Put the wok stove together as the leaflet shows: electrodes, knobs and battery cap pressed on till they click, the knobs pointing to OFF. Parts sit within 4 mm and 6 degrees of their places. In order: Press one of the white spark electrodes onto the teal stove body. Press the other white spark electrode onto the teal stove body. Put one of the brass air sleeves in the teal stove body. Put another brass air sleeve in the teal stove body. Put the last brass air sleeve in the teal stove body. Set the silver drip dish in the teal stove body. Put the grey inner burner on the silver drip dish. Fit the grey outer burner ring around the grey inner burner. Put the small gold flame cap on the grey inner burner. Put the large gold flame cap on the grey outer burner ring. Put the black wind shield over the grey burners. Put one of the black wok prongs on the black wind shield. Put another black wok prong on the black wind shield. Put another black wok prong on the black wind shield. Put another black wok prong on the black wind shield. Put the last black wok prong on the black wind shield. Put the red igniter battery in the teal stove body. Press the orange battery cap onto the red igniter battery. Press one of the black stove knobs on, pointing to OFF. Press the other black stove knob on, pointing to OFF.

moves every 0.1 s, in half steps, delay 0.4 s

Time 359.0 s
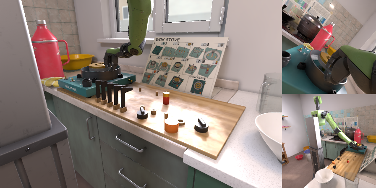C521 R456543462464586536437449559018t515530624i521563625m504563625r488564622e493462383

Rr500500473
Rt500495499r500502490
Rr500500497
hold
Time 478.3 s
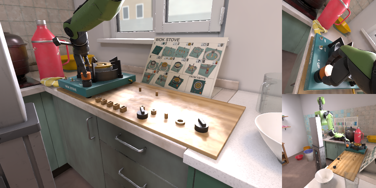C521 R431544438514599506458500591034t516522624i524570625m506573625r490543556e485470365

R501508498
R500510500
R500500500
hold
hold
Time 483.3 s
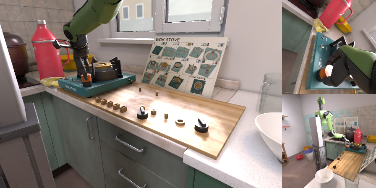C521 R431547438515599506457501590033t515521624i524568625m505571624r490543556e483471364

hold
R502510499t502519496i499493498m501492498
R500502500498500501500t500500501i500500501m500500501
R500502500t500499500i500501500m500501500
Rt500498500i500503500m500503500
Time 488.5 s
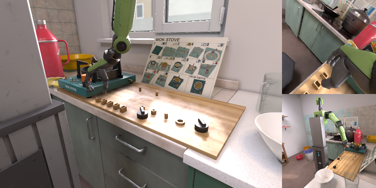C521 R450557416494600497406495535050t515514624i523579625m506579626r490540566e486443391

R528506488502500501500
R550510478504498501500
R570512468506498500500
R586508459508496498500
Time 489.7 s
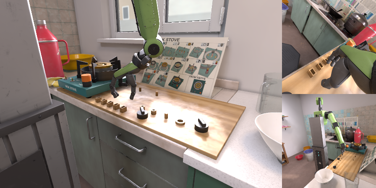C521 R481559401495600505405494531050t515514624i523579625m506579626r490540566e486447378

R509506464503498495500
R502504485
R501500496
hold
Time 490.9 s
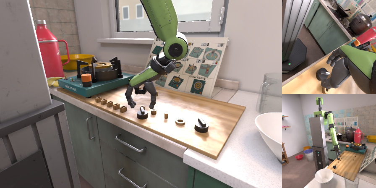C521 R497560381503599511405500530050t515514624i523579625m506579626r490540566e484451366

R498510499500506500500t500505500m500494500
Rt500504500i500496500m500494500
R500502500t500504500i500496500m500494500
Rt500504500i500496500m500494500
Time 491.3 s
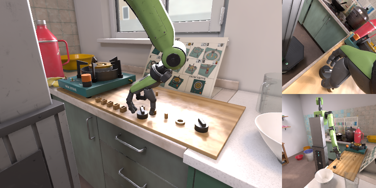C521 R497567382505599510409500541049t515515624i523578625m506578626r490540566e477461366

Rt500499500i500496500m500500499
Ri500496500
Ri500499500
Rt500511498i500498499m500494499r500500499
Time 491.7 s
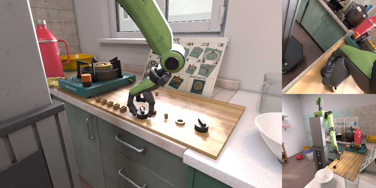C521 R496568382505599510410500544037t515520624i523573625m506571626r490540566e475464367

R502500499t501517497i499495499m500491498r500500497
Rt501512498i499496499m500494499
Rt501512498i499494499m500493498r500500497
R500500500500500500500t501514497i499493498m500491497r500500497
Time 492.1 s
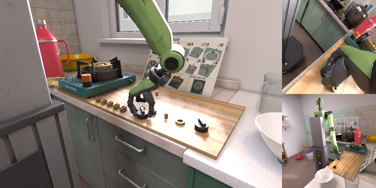C521 R496568382505599510410500544036t515518625i524569625m506571625r490540566e475464367

Rt501516497
Rr500501497
R500498500r500501497
R500494500500496500500
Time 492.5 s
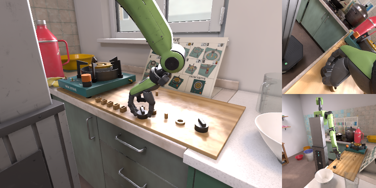C521 R497568382505599510410500544033t515521624i523569625m506570625r490540563e474464367

R499482504501492502500r500501497
R497468511500488506500
R490458532501486510500
R479454558499488517500
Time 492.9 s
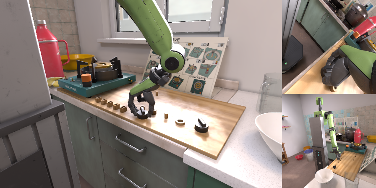C521 R497568382505599510410500544033t515521624i523569625m506569625r490541559e474464367

R467454580495490520500
R459460589493492519500
R450466589490494515500
R445468584489494513500
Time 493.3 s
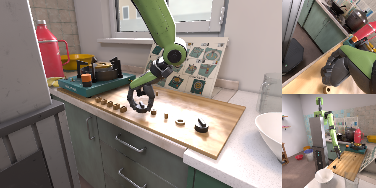C521 R496562385500599511407496536033t515521624i523569625m506569625r490542556e481456368

R442470581489494513500
R439472580489496512500
R433472577486496510500
R427472573486496508500
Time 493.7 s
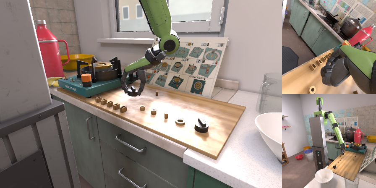C521 R486553403487599505406486531033t515521624i523569625m506569625r490542556e485448380

R424472569485496504500
R421472566484496502500
R417474561486498502500
R414478558487500499500
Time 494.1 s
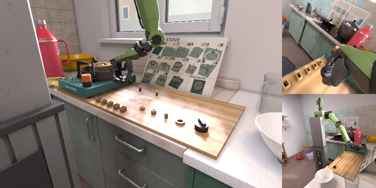C521 R472547420478597495406480529033t515521624i523569625m506569625r490542556e485442393

R411480552489502497500
R408484549491504496500
R405490546494510493500
R404498544498516492500t500517496m500490497r500501500
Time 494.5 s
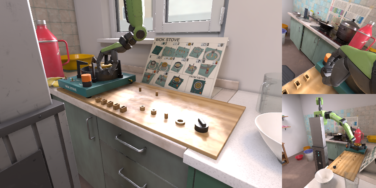C521 R455541434476596482406482529033t515521624i523569625m506569625r490542556e482436408

R408504541504522491500t500520495i500492498m499489496
R417512536509528489500t501522494i500491498m499488496
R429516528514530490500t501523494i499491498
R442518523514532492500t502522494
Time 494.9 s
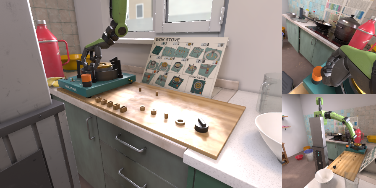C521 R435537445479595476406488533033t515521624i523569625m506569625r490542556e476432419

R454520521514534492500
R462518519514534490500
R466518518514532490500
R468516519512532490500
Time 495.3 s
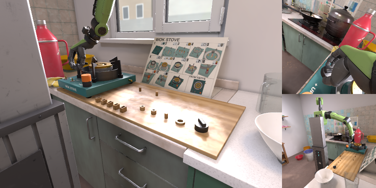C521 R417539454483597484414493550032t515522624i524569625m506569625r490543556e474434421

R471516521511534488500
R471516523509534487500
R471514523506534486500
R470514527506532486500
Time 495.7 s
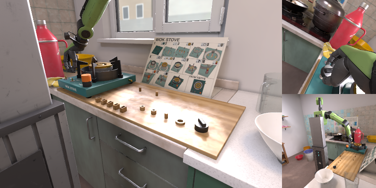C521 R408543458487599498429492570032t515522624i524569625m505569625r490543556e473444415

R467514530504530484500
R466512535500530485500
R470508533499524488500
R479502527500514492500
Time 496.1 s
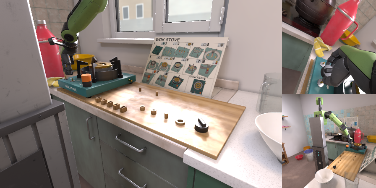C521 R403546463496600506446493584032t515522624i524569625m505569625r490543556e468457408

R490500515499508496500
R498498507
R501498502
hold
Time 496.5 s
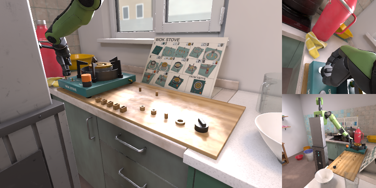C521 R396549470509599506467497594032t515522624i524569625m505569625r490543556e455470406

hold
R496500499499498498500
R493500496
R495504495m500487495
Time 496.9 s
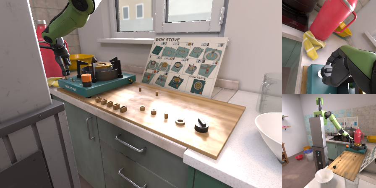C521 R394549472511599506471498596032t515522624i524569625m505569625r490543556e452472406

R495506497
R498504499499502498500
hold
R500500500500500500500
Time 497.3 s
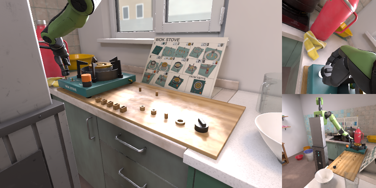C521 R394550472512599505470498595032t515522624i524569625m505569625r490543556e452473406

hold
hold
hold
R500502500
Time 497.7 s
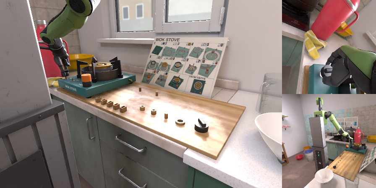C521 R393550471513599505470499596032t515522624i524569625m506569625r490543556e451474406

R498506501
R498508501
R500508500
R502508499498500501500
R500508500
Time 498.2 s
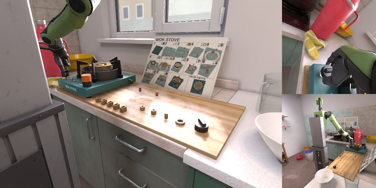C521 R393551472513599505470499595032t515522624i524569625m506569625r490543556e451474406

R500510500
R500510500
R500506500
R500506500
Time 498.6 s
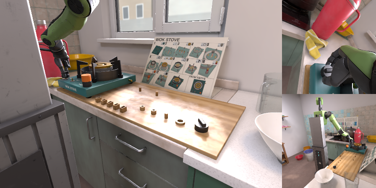C521 R393553471512599504470500595032t515522624i524569625m506569625r490543556e450474405

hold
hold
R502512499498502501500t501526492i499489497m500485494
R504518499t502533489i498486496m500482492
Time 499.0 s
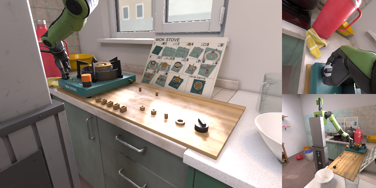C521 R393554472512599504470500595032t515522624i524569625m506569625r490543556e449475405

R506524498498500501500t503534489
R506528498t504534488
R506526498i499486496m500484495
hold
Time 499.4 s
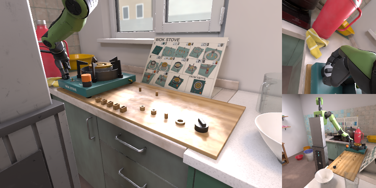C521 R393555471511599503471500596031t514522624i524568624m506568624r490543556e448476405

hold
R502514499t502518496i499493499m500491498
R500502500500500500500t501500500i499500500m500499500
R500502500t500498500i499501500m500501500
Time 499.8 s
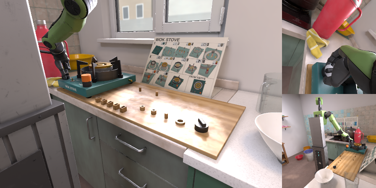C521 R393555471511599504470500595031t513523624i523568624m506569624r490543556e447476405

Rt500498500i500503500m500502500
Rt500498500i500504500m500504500
R499498498t501496500i500506500m500505500r500499502
R500492500500502500500m500505500r500498506
